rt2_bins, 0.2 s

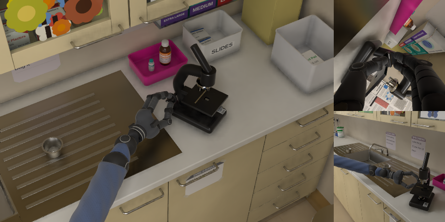R 548 -883 85, -31 -95 -9, 52 -24 82, 14, tips 0 -15 176, 15 21 178, -15 23 179. Camera 205 456 1602, 17 -64 -75, -97 -26 1

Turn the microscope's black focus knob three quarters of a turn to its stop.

0 127 129 129 106 58 125 237 128 128 128 128 128 128 128 128 128
